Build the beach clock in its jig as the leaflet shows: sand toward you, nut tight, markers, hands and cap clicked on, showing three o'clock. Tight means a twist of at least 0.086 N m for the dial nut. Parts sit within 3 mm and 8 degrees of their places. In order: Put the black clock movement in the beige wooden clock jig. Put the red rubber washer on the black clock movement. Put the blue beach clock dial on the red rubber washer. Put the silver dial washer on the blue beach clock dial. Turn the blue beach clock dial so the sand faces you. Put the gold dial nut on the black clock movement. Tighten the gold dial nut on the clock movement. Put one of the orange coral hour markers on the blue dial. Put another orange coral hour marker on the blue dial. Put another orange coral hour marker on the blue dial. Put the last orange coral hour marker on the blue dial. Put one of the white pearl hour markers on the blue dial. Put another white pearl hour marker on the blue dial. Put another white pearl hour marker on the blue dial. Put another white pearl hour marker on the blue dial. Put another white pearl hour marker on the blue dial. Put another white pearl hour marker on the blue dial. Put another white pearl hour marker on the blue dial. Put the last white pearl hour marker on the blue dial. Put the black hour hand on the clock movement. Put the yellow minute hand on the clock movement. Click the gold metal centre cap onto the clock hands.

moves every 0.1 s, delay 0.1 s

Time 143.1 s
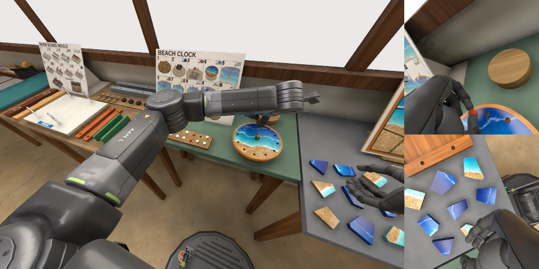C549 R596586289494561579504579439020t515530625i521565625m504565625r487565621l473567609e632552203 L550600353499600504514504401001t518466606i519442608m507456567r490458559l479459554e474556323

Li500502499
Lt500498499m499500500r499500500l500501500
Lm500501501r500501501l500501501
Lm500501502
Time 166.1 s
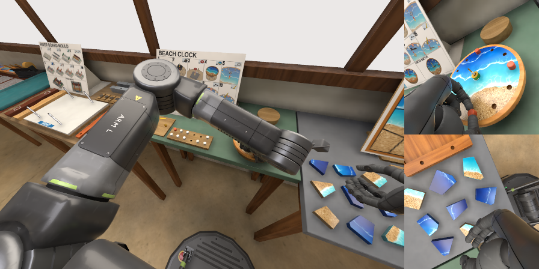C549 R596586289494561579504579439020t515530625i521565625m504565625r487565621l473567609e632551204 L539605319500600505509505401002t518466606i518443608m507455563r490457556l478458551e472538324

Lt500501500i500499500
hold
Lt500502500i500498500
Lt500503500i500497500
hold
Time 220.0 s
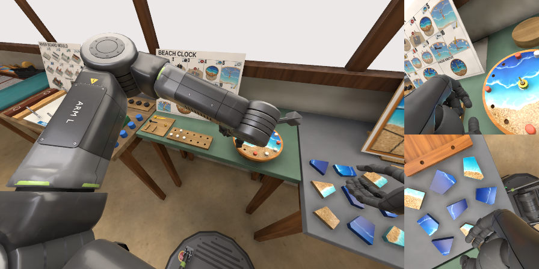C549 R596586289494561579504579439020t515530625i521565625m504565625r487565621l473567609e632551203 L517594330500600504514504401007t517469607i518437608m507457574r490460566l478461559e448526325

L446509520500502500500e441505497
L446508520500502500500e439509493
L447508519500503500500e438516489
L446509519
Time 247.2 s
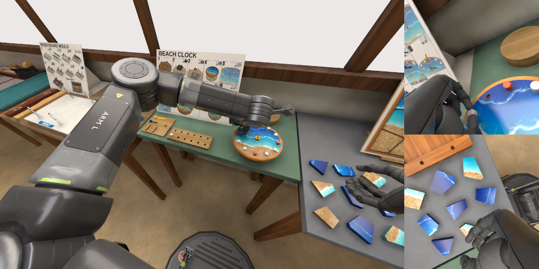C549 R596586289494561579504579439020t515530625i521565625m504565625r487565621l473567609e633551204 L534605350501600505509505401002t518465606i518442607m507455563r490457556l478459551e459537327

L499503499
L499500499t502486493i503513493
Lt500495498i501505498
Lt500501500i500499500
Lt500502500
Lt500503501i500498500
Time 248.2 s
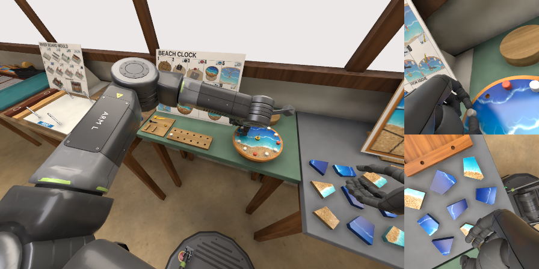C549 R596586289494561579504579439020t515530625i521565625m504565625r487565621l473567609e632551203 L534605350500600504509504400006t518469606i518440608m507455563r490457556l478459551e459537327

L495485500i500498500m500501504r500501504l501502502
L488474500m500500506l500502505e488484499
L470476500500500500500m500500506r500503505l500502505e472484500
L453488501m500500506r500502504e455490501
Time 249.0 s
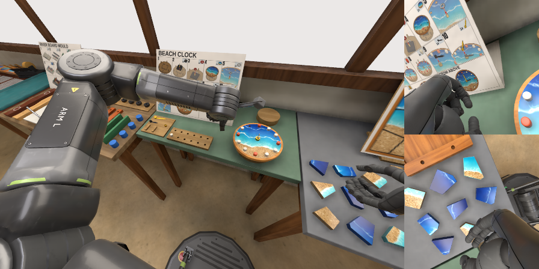C549 R596586289494561579504579439020t515530625i521565625m504565625r487565621l473567609e633551203 L507598351500600505509505400006t518468607i518438608m507456573r490460564l479461558e431532325

L441504501r500500502e442504484
L441504501500501501500l500500501
L443503502m500500501
L441505502
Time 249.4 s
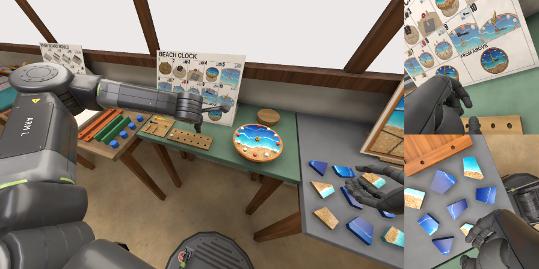C549 R596587289494561579504579439020t515530625i521565625m504565625r487565621l473567609e633551203 L483600352500600505508505400006t518468607i518438608m507456574r490460566l479461559e408535318

L442504502
L444505501
L455508501500500500500
L467512500
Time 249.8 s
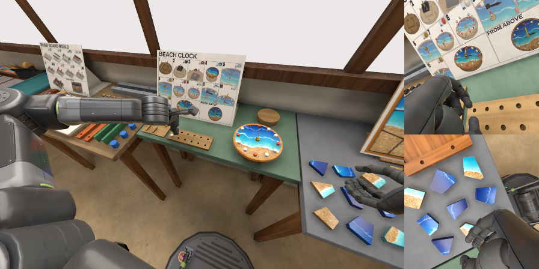C549 R596587290494561579504579439020t515530625i521565625m504565625r487565621l473567609e633551203 L462603353500600505508505400006t518468607i518438608m507456574r490460566l478461559e389542304

L483509500
hold
hold
hold
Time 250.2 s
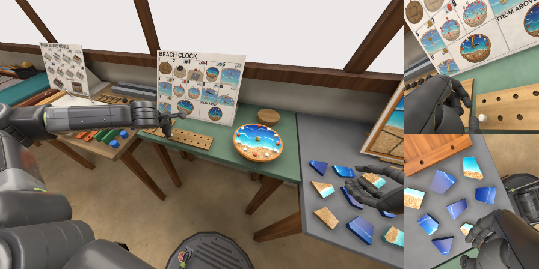C549 R596587290494561579504579439020t515530625i521565625m504565625r487565621l473567609e633551203 L458605353500600505507505400006t518468607i518438608m507456574r490460566l478461559e385544301

L500499499
L500501499
L500509499
L500517499e503500504
L500520500
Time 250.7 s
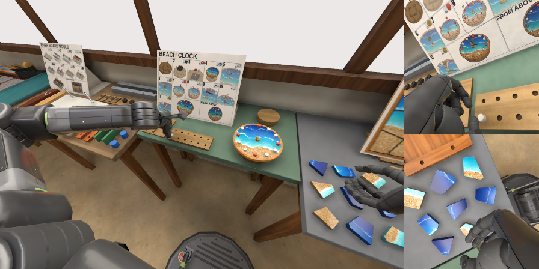C549 R596587290494561579504579439020t515530625i521565625m504565625r487565621l473567609e633551204 L458608353500600504507504400006t518468607i518438608m507456574r490460566l478461559e386544302

L500516500
hold
L499503499
hold
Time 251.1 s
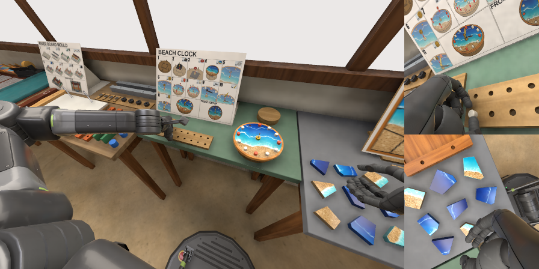C549 R596585289494561579504579439020t515530625i521565625m504565625r487565621l473567609e633551203 L458612352499600504508504400006t518468607i518438608m507456574r490460566l478461559e386543302

Lt500497500i500503500
Lt499495500i500505500
hold
Lt500499500i501505500
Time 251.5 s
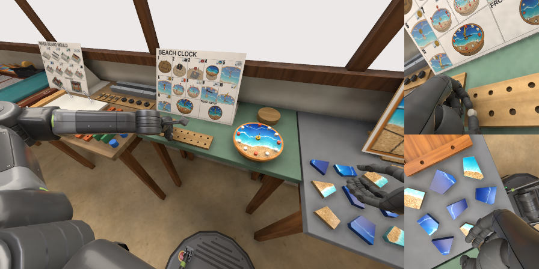C549 R596585289494561579504579439020t515530625i521565625m504565625r487565621l473567609e633551203 L458612352500600504508504400002t517466607i518441608m507456574r490460566l478461559e386543302

Lt500500499i500501499m500500499r500500499
Lt501498497i501503497m500500497r500500497l501499498
Li500502498
Lt501496498i501503499m500500497r500500497l501499497
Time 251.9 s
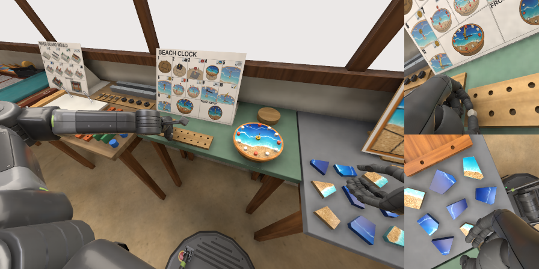C549 R596585289494561579504579439020t515530625i521565625m504565625r487565621l473567609e633551203 L458612352500600505508505400002t518466606i519442607m507456573r490460564l479461558e387543302

Lm500500497r500500497
Li500503499m500500497r500500497l500500498
Lm500500497r500500497l500500498
Lm500500497l500500498
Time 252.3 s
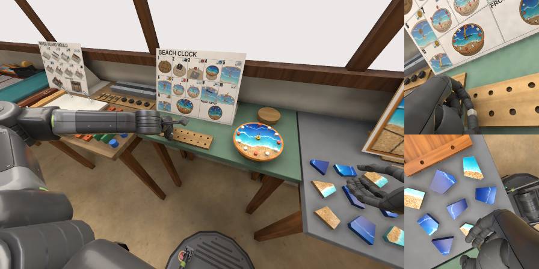C549 R596585289494561579504579439020t515530625i521565625m504565625r487565621l473567609e633551203 L458612352500600505508505400001t518466606i519442607m507456569r490460561l479460555e386543302

hold
Lm500500497r500499498l500499498
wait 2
L500497499m500499499r500499499
L500495499
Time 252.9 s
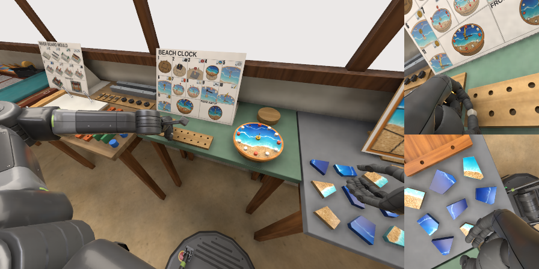C549 R596585289494561579504579439020t515530625i521565625m504565625r487565621l473567609e633551203 L458612352500600504508505400001t518466606i518442607m507456565r490459558l478459552e386543302

L500492499
L501490499
L505484499
L513479499
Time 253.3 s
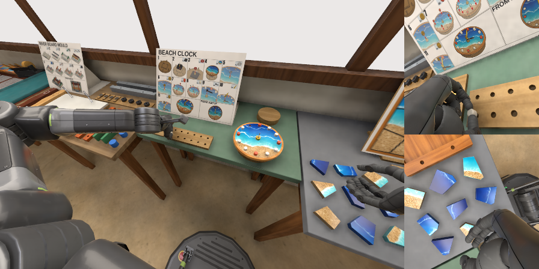C549 R596585289494561579504579439020t515530625i521565625m504565625r487565621l473567609e633551203 L458609352500600505508505400002t518466606i518442607m507455564r490459558l478459552e386543302

L531481500
L546487500
L556491501e552483538
L557491501e555485534
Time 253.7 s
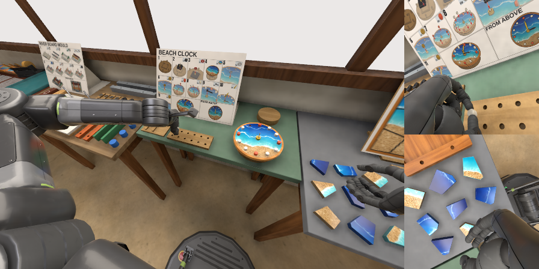C549 R596585289494561579504579439020t515530625i521565625m504565625r487565621l473567609e633551203 L471603352500600504508504400002t518466606i518442607m507455564r490459558l478459552e400537313

L557490500e556486529
L556490499e555490524
L555491500e554491519
L556492501e556495516
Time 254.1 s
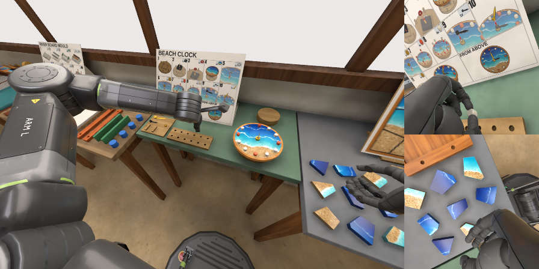C549 R596586289494561579504579439020t515530625i521565625m504565625r487565621l473567609e633551203 L494600353499600504508504400002t518466606i518442607m507455564r490459558l478459552e422533323

L556491501500499499500e556496512
L555494499e556497508
L556493500
L555496500
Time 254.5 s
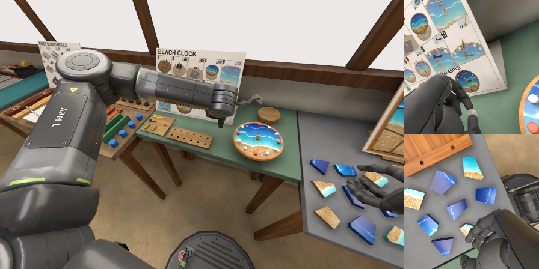C549 R596586289494561579504579439020t515530625i521565625m504565625r487565621l473567609e632551203 L517597353500600504509504400002t518466606i518442607m507455564r490459558l478459552e444531326

L554500500
L552501501e552507495
L539508500e542507494
L524514500
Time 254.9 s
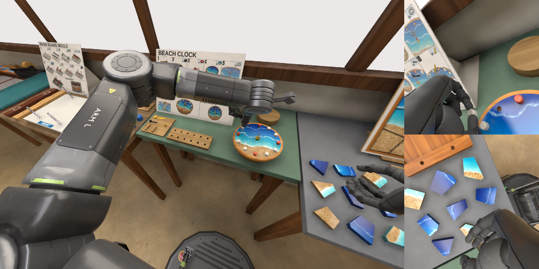C549 R596586289494561579504579439020t515530625i521565625m504565625r487565621l473567609e632551203 L538598354500600504509504400002t518466606i518442607m507455564r490459558l478459552e464534325

L509512500
hold
hold
hold
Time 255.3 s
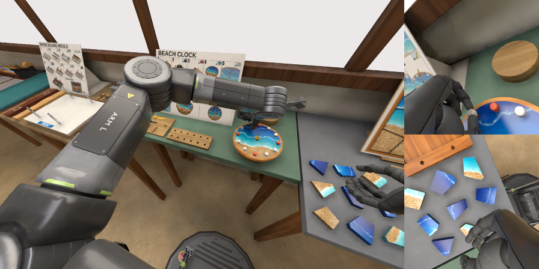C549 R596586289494561579504579439020t515530625i521565625m504565625r487565621l473567609e632551203 L543602354500600504509504400002t518466606i518442607m507455564r490459558l478459552e467536325

hold
L499501500
L498503500
L498504499
L498502499
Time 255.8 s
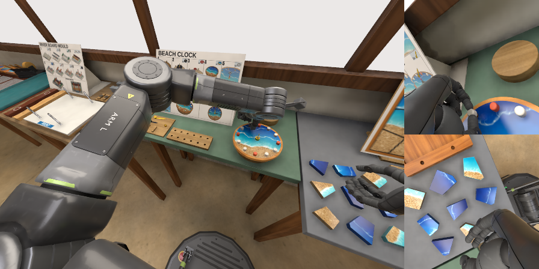C549 R596586289494561579504579439020t515530625i521565625m504565625r487565621l473567609e632551203 L543603354500600504509504400002t518466606i518442607m507455564r490459558l478459552e467537325

L499501499
hold
hold
hold
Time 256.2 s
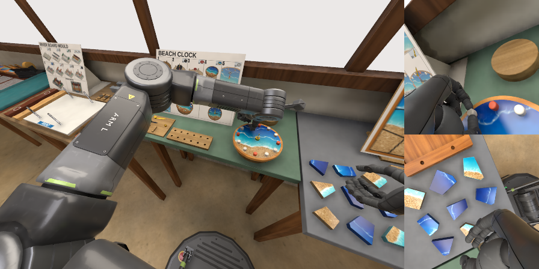C549 R596586289494561579504579439020t515530625i521565625m504565625r487565621l473567609e632551203 L543604354500600504509504400002t518466606i518442607m507455564r490459558l478459552e467537325

Lt501492497i502508497m500500501r499499501l500500501
Lt502486493i503513493
Lt502482490i503517490r500499500l500499500
L499500499m500500499r500499498l500499499
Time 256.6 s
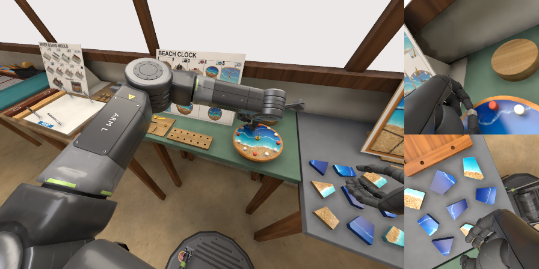C549 R596586289494561579504579439020t515530625i521565625m504565625r487565621l473567609e632551203 L543604354500600504509504400001t518465606i518442608m507455565r490458558l478459553e467537325

L499502499i504517489l500499498
L499504499m500500498
L499506499
L498507500
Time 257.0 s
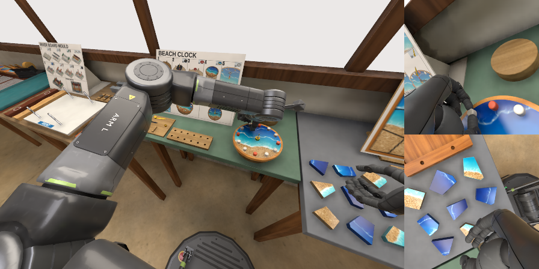C549 R596586289494561579504579439020t515530625i521565625m504565625r487565621l473567609e632551203 L543604354500600504509504400001t517465606i518442608m507455563r490457556l478458551e467538325

L498508500
L498508500
L498507499500499501500
hold
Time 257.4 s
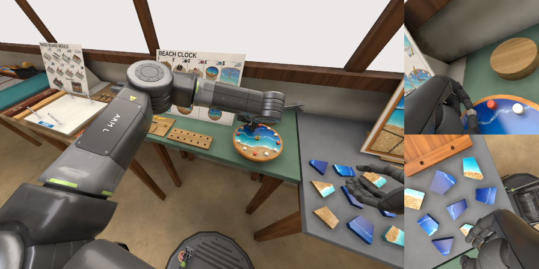C549 R596586289494561579504579439020t515530625i521565625m504565625r487565621l473567609e632551204 L543605354500600505509505401001t517465606i518442607m507455563r490457556l478458551e468539326

hold
L498503499
L498500499t502486493i503513493
Lt501495498i501505498
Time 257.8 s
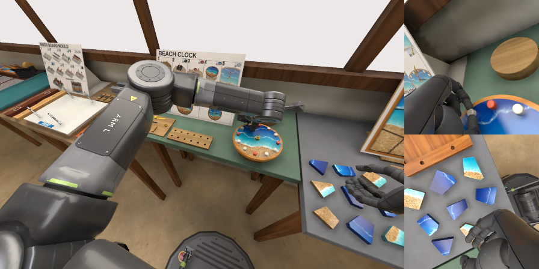C549 R596586289494561579504579439020t515530625i521565625m504565625r487565621l473567609e632551204 L543605354500600505509505401001t517465606i518442607m507455563r490457556l478458551e468538325

Lt500501500i500499500
Lt500502500
Lt500503501i500498500
Li500498500
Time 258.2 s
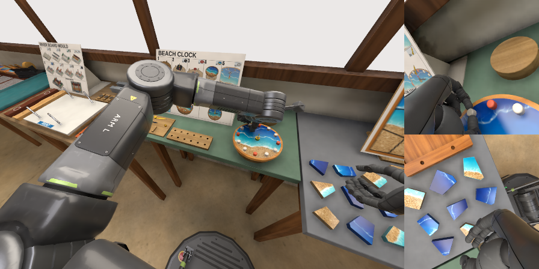C549 R596586289494561579504579439020t515530625i521565625m504565625r487565621l473567609e632551203 L542605354499600504509504401004t517467606i518441607m507455563r490457556l478458551e468538325

L498497500t500503500i500497500
L496486500500501500500
L490475502500502499500t500503500
L473475506500507499500t500500501i499499500m500501505r500501502l501502502e467482504
L455486510500512500500t500499500m500502507r500502506l500501503
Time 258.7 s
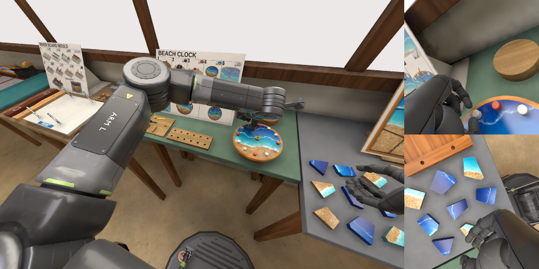C549 R596586289494561579504579439020t515530625i521565625m504565625r487565621l473567609e632551203 L540599354500600504507504400008t517470606i518438607m507455563r490457556l478458551e461534326

L445495512500515500500t500499500m499501509r500502506l501502505
L443498512500516500500r500501503l500501503
L444501511500515500500m500499504r500500502l501502503e433501495
L445502511500515500500r500500502l501501503e435501489
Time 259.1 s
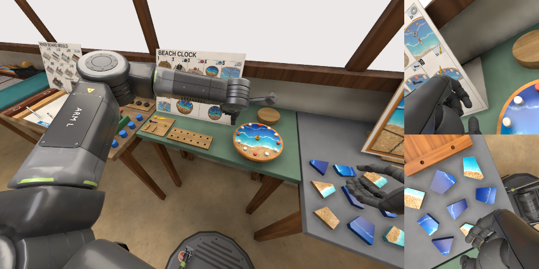C549 R596586289494561579504579439020t515530625i521565625m504565625r487565621l473567609e633551203 L519597359501600505487505401007t517469606i518437607m506457572r490460562l478460556e434533326

L445502511500515500500r500501503
L444502512500515500500m500500501r500500502
L444504512499515500500r500500502l500500501
L445503512500515500500
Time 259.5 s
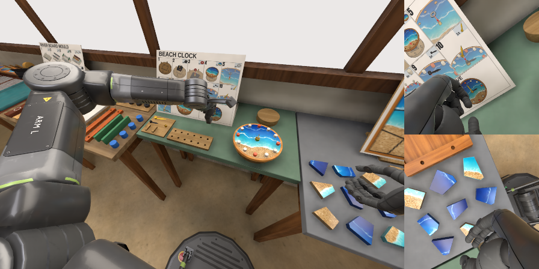C549 R596586289494561579504579439020t515530625i521565625m504565625r487565621l473567609e633551203 L498599364501600505466505406007t517469606i518437607m507457574r490460565l479461559e410537319

L444503512500515500500l500500501e451508471
L444503511500515500500
L444502512500515500500
L445502512500515500500
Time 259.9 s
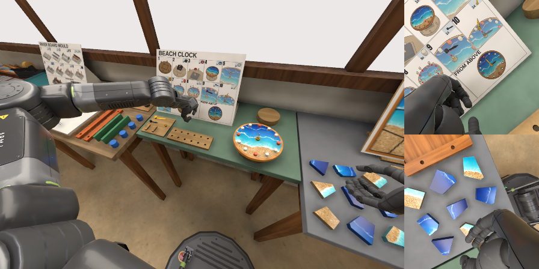C549 R596586289494561579504579439020t515530625i521565625m504565625r487565621l473567609e633551203 L476600368502600504448504415007t517469606i518437607m507457574r490460566l479461559e392540306

L445503512500516500500
L445503511500516500500
L445503511500516500500
L445503511500516500500
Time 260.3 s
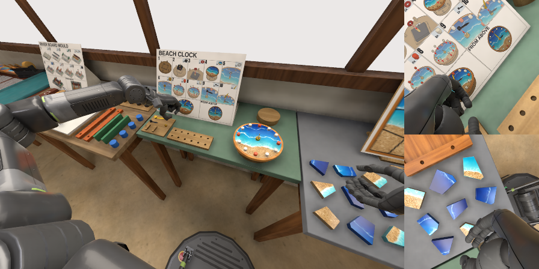C549 R596586289494561579504579439020t515530625i521565625m504565625r487565621l473567609e633551203 L454602373504600503431505428007t517469606i518437607m507457574r490460566l479461560e382545297

L446503511500516500500
L448503511501515500500
L457507509501512501500
L470511506500509501500e502500502
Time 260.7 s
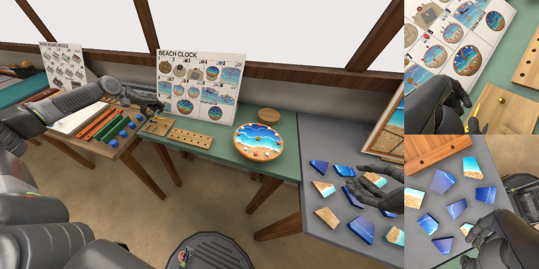C549 R596586289494561579504579439020t515530625i521565625m504565625r487565621l473567609e633551203 L433603378505600503418505443007t517469606i518437607m507457574r490460566l479461560e380548294

L485508502
L495502501500502500500
hold
hold
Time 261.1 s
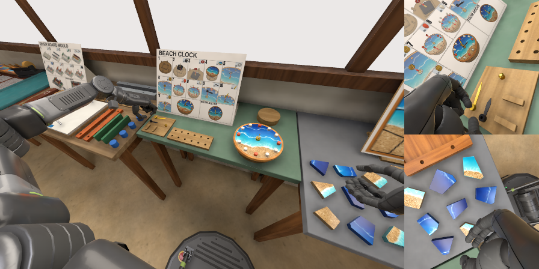C549 R596586289494561579504579439020t515530625i521565625m504565625r487565621l473567609e633551203 L427607379504600502415505448007t517469606i518437607m507457574r490460566l479461560e381547295

hold
hold
hold
L501499498
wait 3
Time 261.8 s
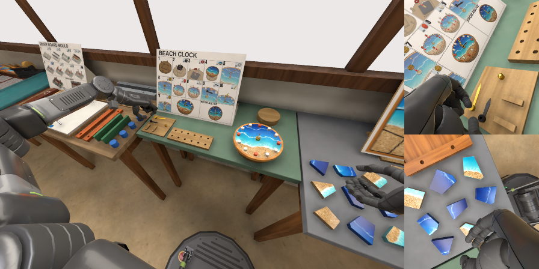C549 R596586289494561579504579439020t515530625i521565625m504565625r487565621l473567609e633551203 L427607379504600502415505448007t517469606i518437607m507457574r490460566l479461560e381547295

L500508499
L500516499
L501520499
L501515499
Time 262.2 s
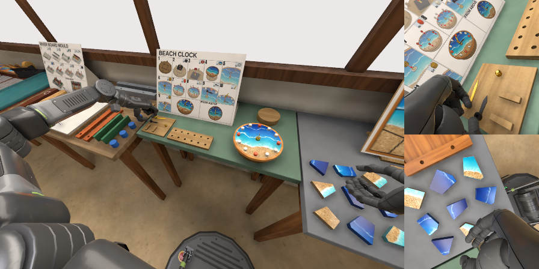C549 R596586289494561579504579439020t515530625i521565625m504565625r487565621l473567609e633551203 L427612379504600502415505448007t517469606i518437607m507457574r490460566l479461560e382549296

L501508499
L500502499
hold
Lt500497500i500502500
Lt500495500i501505500
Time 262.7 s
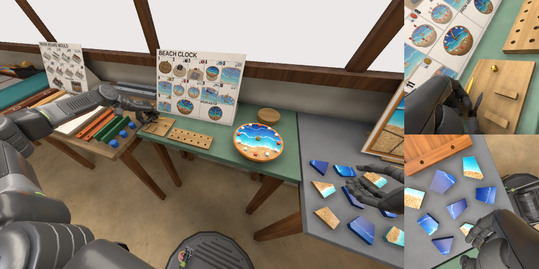C549 R596586289494561579504579439020t515530625i521565625m504565625r487565621l473567609e633551203 L427615379504600502415505448006t518469606i518437607m507457574r490460566l479461560e382549296

hold
Li501505500
Lt500502500i500501500
Lt500500498i500502498m500500498r500500498l500499498
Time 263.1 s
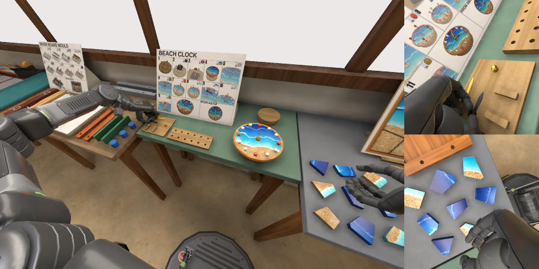C549 R596586289494561579504579439020t515530625i521565625m504565625r487565621l473567609e633551203 L427614379504600502415505448002t517466607i519441608m507457574r490460566l479461560e382549296

Lm500500497r500500497l501500497
Lt500497499i500503499m500500497l501500497
Li500502500m500500497r500500497l501500497
Lm500500497r500500497
